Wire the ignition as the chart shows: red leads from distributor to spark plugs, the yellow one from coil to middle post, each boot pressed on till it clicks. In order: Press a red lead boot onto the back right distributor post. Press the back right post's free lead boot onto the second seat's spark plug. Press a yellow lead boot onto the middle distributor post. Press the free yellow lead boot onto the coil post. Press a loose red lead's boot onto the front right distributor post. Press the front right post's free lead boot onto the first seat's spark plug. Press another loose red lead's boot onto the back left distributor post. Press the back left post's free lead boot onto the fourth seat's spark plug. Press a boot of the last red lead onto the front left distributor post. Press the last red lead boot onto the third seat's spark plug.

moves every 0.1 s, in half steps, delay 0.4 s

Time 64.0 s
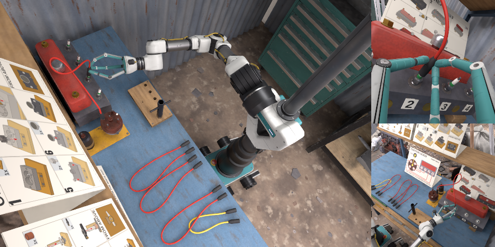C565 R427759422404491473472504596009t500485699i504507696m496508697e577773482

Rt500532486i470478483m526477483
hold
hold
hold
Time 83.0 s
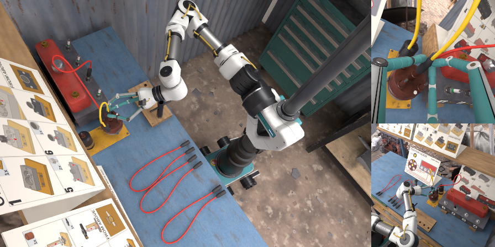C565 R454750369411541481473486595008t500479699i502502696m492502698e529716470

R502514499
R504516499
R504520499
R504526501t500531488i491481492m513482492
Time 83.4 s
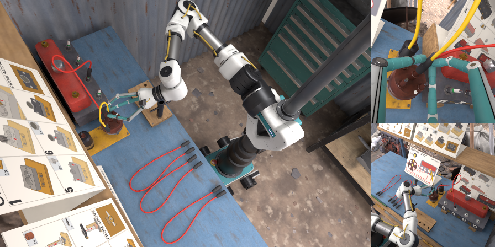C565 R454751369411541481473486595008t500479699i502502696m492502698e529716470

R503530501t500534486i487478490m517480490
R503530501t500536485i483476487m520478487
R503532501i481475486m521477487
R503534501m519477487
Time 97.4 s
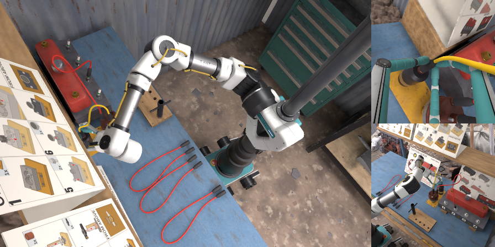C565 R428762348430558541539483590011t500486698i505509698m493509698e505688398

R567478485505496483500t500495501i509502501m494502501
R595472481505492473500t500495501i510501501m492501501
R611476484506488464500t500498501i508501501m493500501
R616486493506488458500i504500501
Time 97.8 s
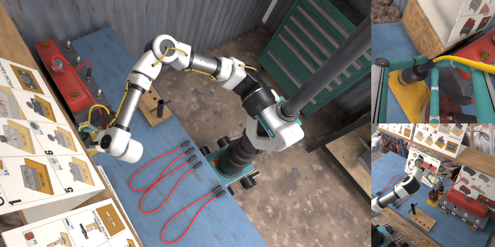C565 R429761348430558541538482591016t500483698i507510698m491510698e505687398

R610496500508486455500i502500501
R605504503508486455500m499500500
R602508507506484456500e502500529
R601510509504484456500
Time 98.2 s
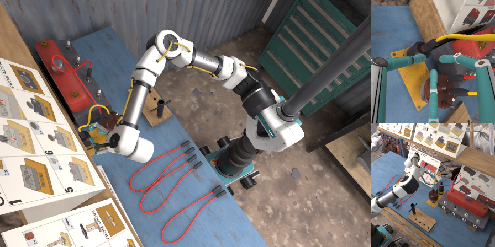C565 R444758345437567540530474592029t500478699i517511699m483511699e506684400

R601510509503482454500
R601512509501482455500
R599512510499482456500
R599512510499482456500
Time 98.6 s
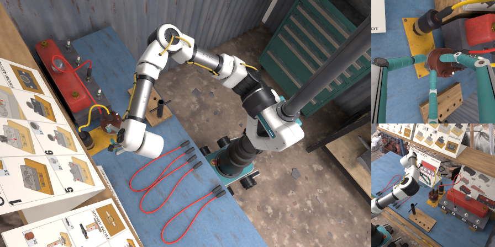C565 R462760346452579538515465593030t500478700i518511700m482511699e507683404

R599512512497480456500
R599514510496480457500
R599514510494478458500e496526535
R599514510494478458500e494530538
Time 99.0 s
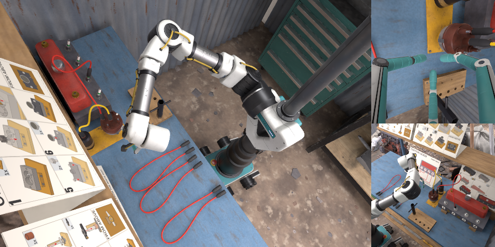C565 R480763348469589534496463593030t500478700i518511700m482511699e507684410

R601516511492478458500e496530537
R601518511489478457500
R601520511487478458500
R604524512488478460500
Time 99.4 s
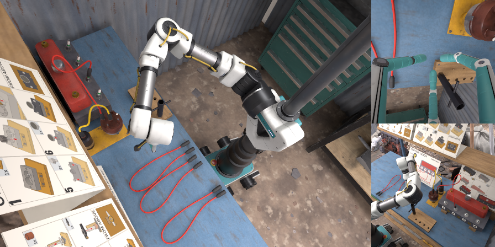C565 R497766349488595529476469592030t500478700i518511700m482511699e506688416

R608538511487478462500
R608548511487480464500e494550532
R590552509490486472500
R568544506493490479500
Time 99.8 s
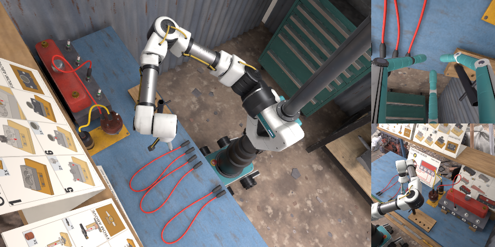C565 R515770351507597523458482589030t500478700i518511700m482511699e505693422

R541530503
hold
hold
hold
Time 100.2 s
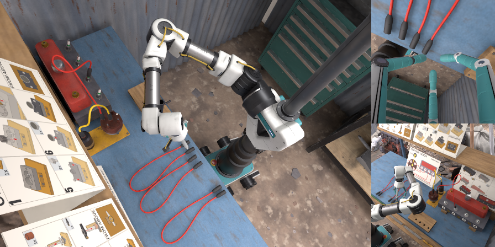C565 R532777352523596518447497584030t500478700i518511700m482511699e504701426

hold
R500518500498500494500t500498500i502500500m498501500
R500538500496500489500
R496562501494500483500
R496574501491500482500
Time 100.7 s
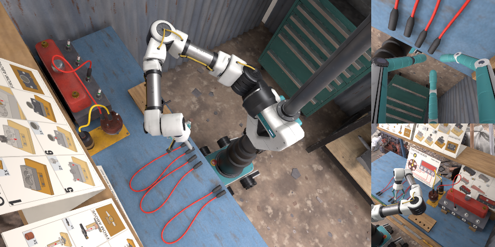C565 R536780352526595517445500584030t500478700i518511700m482511699e504704427

R497582503492500484500e499554522
R501580502493500487500e499546515
R500566500
R502546499499500496500
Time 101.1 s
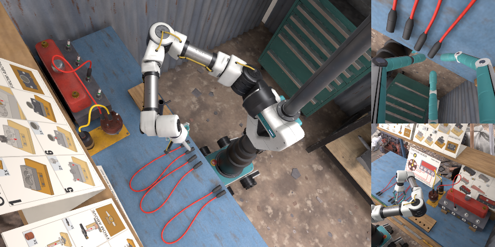C565 R535787352532593515445505583034t500477700i520511700m480512699e503708429

hold
R504512501499500498500i504502502
Ri507503503
Ri509504504
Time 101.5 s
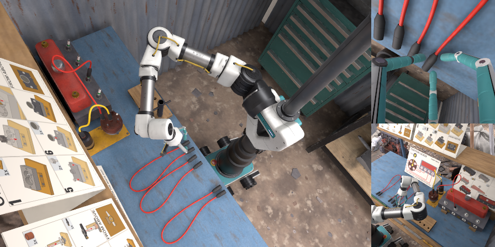C565 R535799353539591512446512583033t500477700i519511699m480512699e503716431

Ri511505505
Ri513506505
Rt500505500i504501504m504498500
Ri502500504
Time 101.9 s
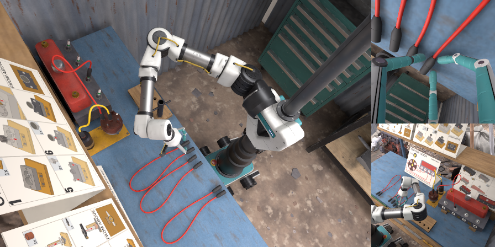C565 R535800352539591512446513583029t500477700i513509696m480512699e502717431

Rt500505500i502500503m504498500
Rt500505500i501500503m504498500
Rt500501500i506502503
Rm504497501
Rt500508497i498497500m506496498
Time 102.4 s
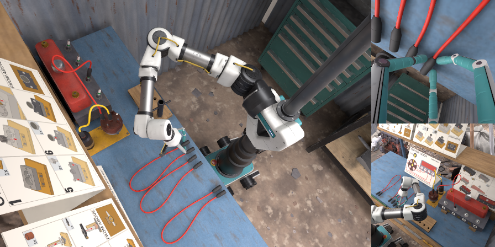C565 R535801352539591512446513583021t500481700i510507697m483510699e502717431

Rt500521492i483489493m520487490
Rt500532487i469481484m533480481
Rt500534485i467478481m533478481
R504488501499500503500i471477483m525478486
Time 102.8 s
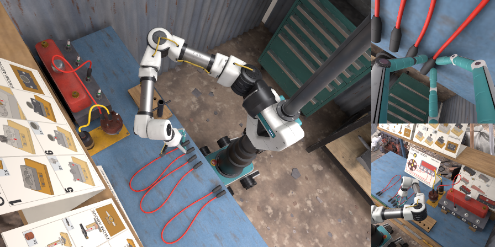C565 R535801352540591512446513583018t500481700i510507697m486509700e502717431

R503464503496500506500t500533486i473477483m523478486
R497430503491500510500t500529489i477478486m520479489
R492398507486500515500t500523492i485481491m512483493
R484378510480500522500m512482493e536450566
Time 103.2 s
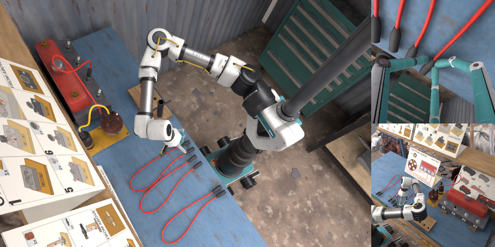C565 R535801352540591512446513583009t500484698i504507696m495508696e502717431

R479372514476498528500t500525491
R476374517473498531500i485481490m512483493
R472382518471498533500
R468388518470498536500
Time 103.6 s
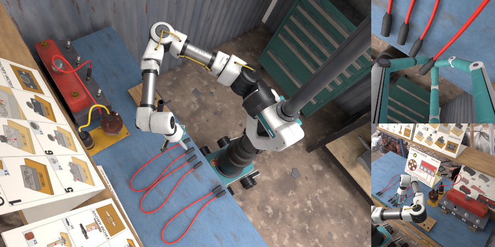C565 R534790353534594506445514582009t500484699i504506696m494507697e505714435

R466394518470498536500t500527490i485480490m511482493
R465400521470500536500
R461406522473500537500i486479490m510483493
R457414522473500537500
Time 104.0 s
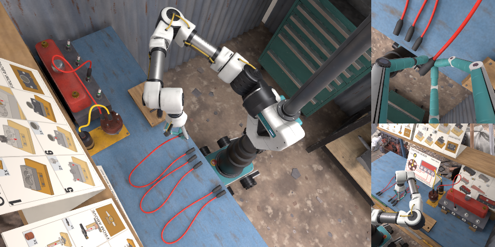C565 R529772354519598493442517580009t500483699i504506696m494507697e512707448

R450424522473498537500t501528489m509483494
R441438525473498537500
R434452530473500539500
R426466530473500539500i487478490m508483495
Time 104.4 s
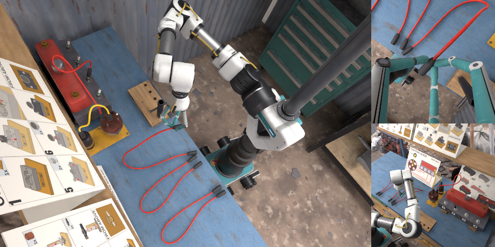C565 R520754357496597474437518576009t500483699i504506696m494507697e520706460

R418476533474500541500
R412488533474500541500
R406494535474502541500i487477490m507483495
R404500536474502541500e589572554
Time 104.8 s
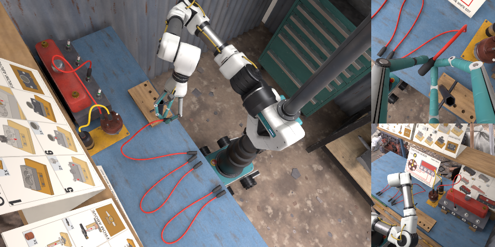C565 R508744360477588459433516573009t500483699i504506696m493507697e529711470

R403502536474502541500t501529489i486476489m508482494
R398506536474502541500t501528489
R396508536475504543500t501527490i489477490m506483495
R394520537476504540500t501531487i485476488m510481493
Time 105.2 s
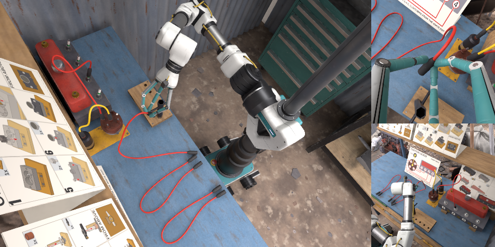C565 R492741365459574447430512571009t500483699i504506696m493506697e541720481

R392534538477504538500t501536485i482474486m514479491
R406544533482502532500t501537484i478472483m517477489e539540509
R429544527487502524500t501534485i479472483e522532503
R458530515493502515500t501531487i484473486m512479492e513526502
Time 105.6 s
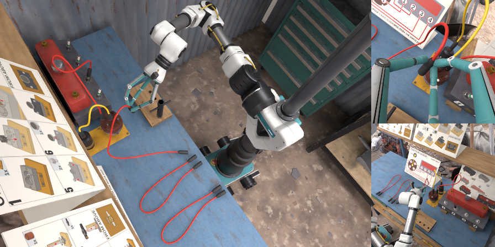C565 R473741370443554438429506570009t500483699i504505696m492506697e554730487

R481516507t501525490i491479491m505482495
R496506499t501526490
Rt501531488
Rt501533487i491481492
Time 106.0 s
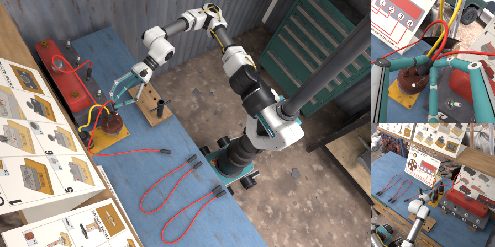C565 R457747376435538434429501571008t500483699i503504695m492505697e560735490

Rt501532488m506484495
Rt501530488
hold
R505496496t501532488
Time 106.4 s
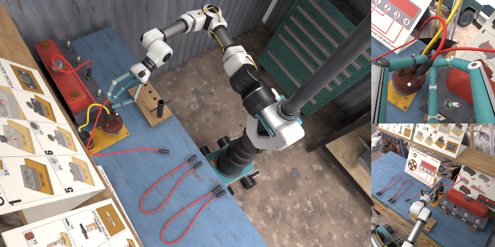C565 R455748376434536434429500571009t500481699i503503695m492504697e561736490

hold
hold
R503496497
R503496497
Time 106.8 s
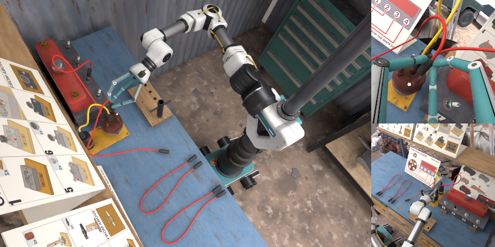C565 R455749376434536434430500571009t500482699i503503695m492504697e561736490

hold
hold
hold
hold
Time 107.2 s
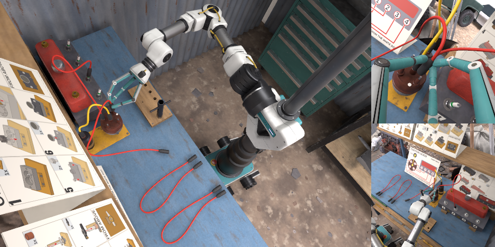C565 R455748376434536434430500571009t500482699i503504695m491504697e561736490

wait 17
R502500499505498502500
R502506499508496506500
R500508500513496508500
R500510500513494508500
R500508500511496507500
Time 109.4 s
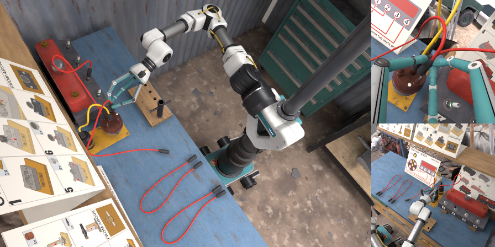C565 R455748376434536434430500571009t500482699i503504695m491504697e561736490

R502510499
R503510497
R503512497
R503512497t501532487i492481492
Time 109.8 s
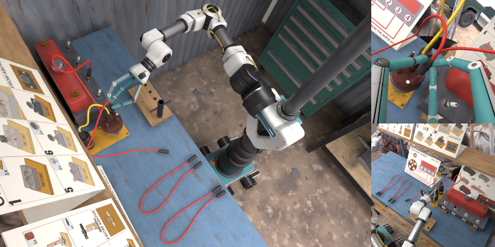C565 R455750376434538435428493569009t500482699i503504695m491504697e560736490

R504512499
hold
hold
hold
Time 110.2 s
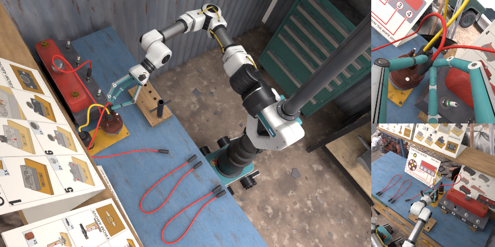C565 R455752376434538435427490568009t500482699i503504695m491504697e560735490

hold
hold
hold
hold
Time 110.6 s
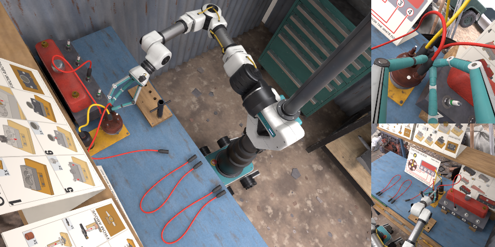C565 R455754376434538435427490568009t500482699i503504695m491504697e561735490

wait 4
R503498497
R503504497
R503510497
R504514499
R504516499
R504520499t501531488i492481493
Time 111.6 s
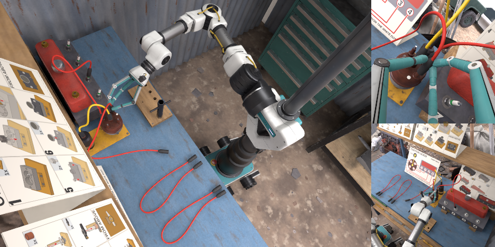C565 R455754376434538435427490568009t500482699i503504695m491504697e561735490

R502526499t501533486i488478490m509481493
R502532499t501535485i485476488m512479491
R502530499t501537483i481474485m516477489
R502532499t501537484m514477490
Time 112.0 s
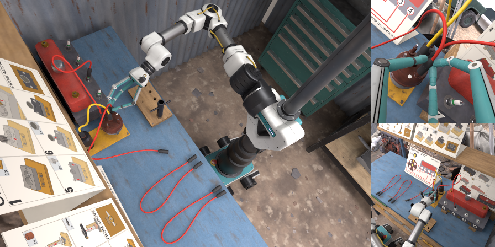C565 R455756376434538435427490568009t500482699i503504695m492505697e561735490

R500536500t501537484i481473485m513477491
Rt501537484m512477491
R502526499t500536486i472482483m530482482
Re502510499
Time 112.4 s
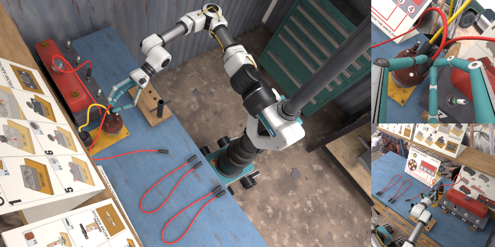C565 R455759376434537435428490568008t500482699i504504695m493505696e561735490

hold
hold
hold
hold
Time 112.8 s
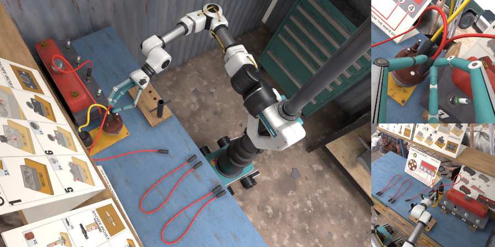C565 R455760376433536435428490568008t500481699i504504695m494504696e561735490

R498514501
R500504500
R500498500
R500494500
R502492499
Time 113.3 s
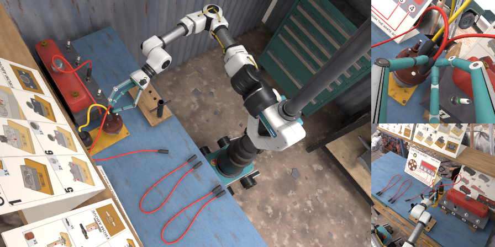C565 R455760376434536435428491568008t500483698i505506696m496507696e562736490

R502490499
Rt500534486i473481485
hold
Ri475481485m531480482
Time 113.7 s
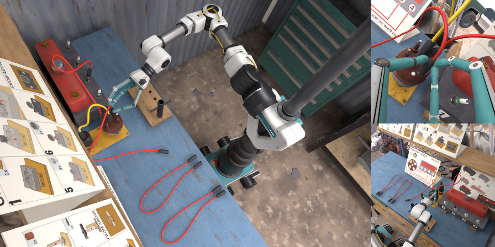C565 R455760376434538435427491568008t500483699i504505695m496506696e561736490

hold
hold
Rt500518494i487490493m516490492
R500494500t500499500i500500501m501500500
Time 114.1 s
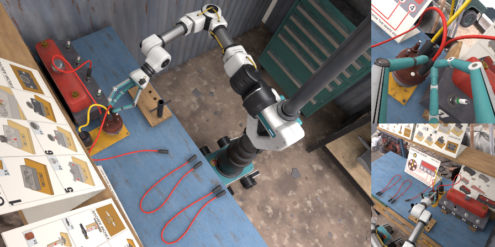C565 R455759376434538435427491568007t500483699i502505695m494506696e561736490

Ri501500500m499500500
Rt500499500i501501500m499501500
Rt500500499i502501500m499501500
R504498499t500499500i502502500m498501500
Rt500499500m498501500
Rt500499500
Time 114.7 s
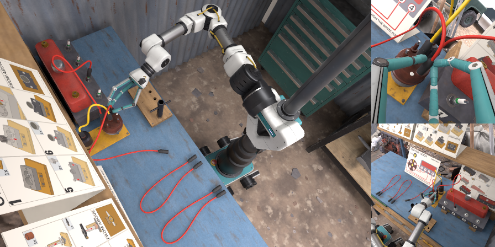C565 R454759376434538435427490568012t500480699i504505696m492507697e561736490

hold
R504498499
R507494502501500497500
R515490507502500493500t500501500
R530484513502502482500
R546478516505504471500i502501500m498501500
R555480512506506462500i508503502m495502501
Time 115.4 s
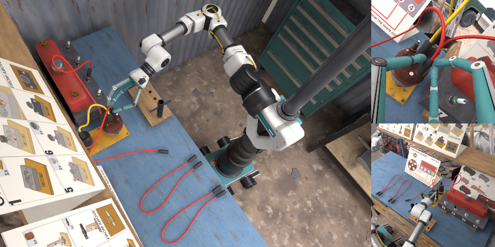C565 R454759377434538435427490568017t500477699i506507696m490508697e561736490

R553486500508506457500i510503503m493502502
R550494487510508456500i509502503
R545500476512508456500m496501501
R542502468512510456500t500500501i503500501
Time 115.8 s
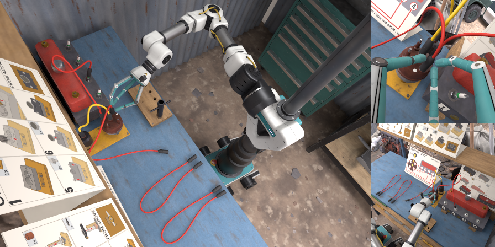C565 R458758379437544436428495569017t500478699i506508696m490508697e563736491

R541504465512512456500
R540506463514512457500
R541508460514512457500
R540508458514514457500
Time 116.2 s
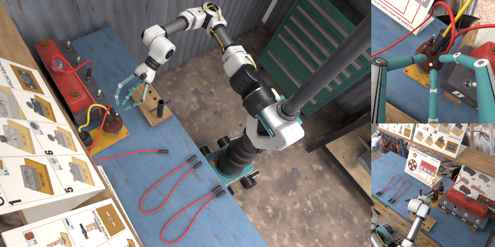C565 R467758378447562441431510572028t500478699i517511699m483510699e558733489

R540508456517514458500
R540508456518516460500
R540508456518516460500
R540510456518516462500
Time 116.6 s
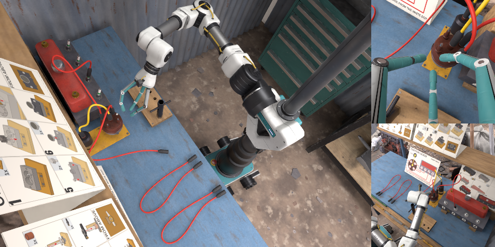C565 R474760373462577449440521577030t500478700i518510700m482511699e546726483

R540510456520518461500e438458437
R540510456521518463500e440454432
R540510456523518462500e441458428
R540510456523518464500
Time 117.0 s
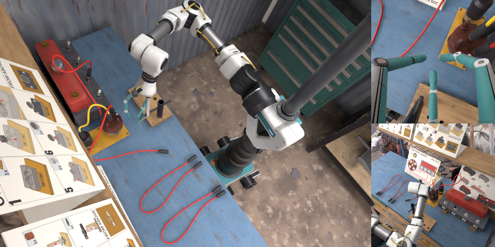C565 R481763367477589460453526584030t500478700i518510700m482511699e533719474

R540512456525518464500
R539516454526518465500
R541520454527518467500
R548526449527518467500
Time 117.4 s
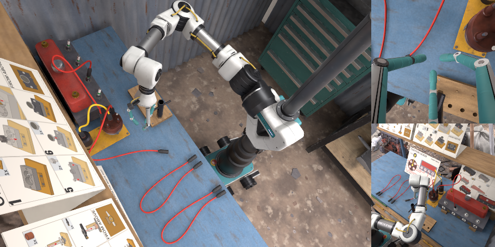C565 R489766361495596472467525591030t500478700i518510700m482511699e522711463

R554532443527520469500
R556536442526518472500e460496410
R552534448522514478500e467498425
R540524463514508485500
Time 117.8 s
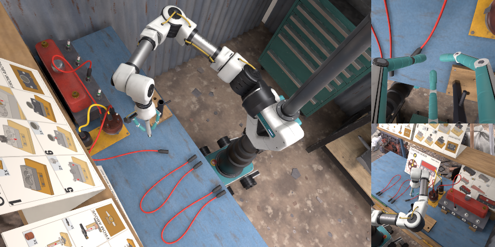C565 R496769354512598486481516597030t500478700i518510700m482511699e512707448

R526512478
R512504492
R506500498500502500500
hold
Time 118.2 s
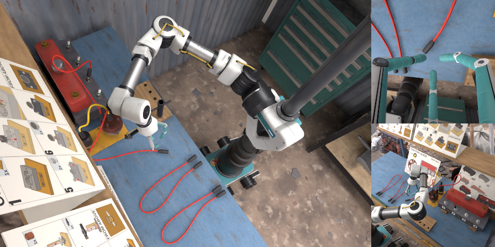C565 R505774346528596499493503600030t500478700i518510700m482511699e505705433

hold
R504520501496502501500t500498500i502501500m498501501
R507544502491506503500
R508570506486508503500
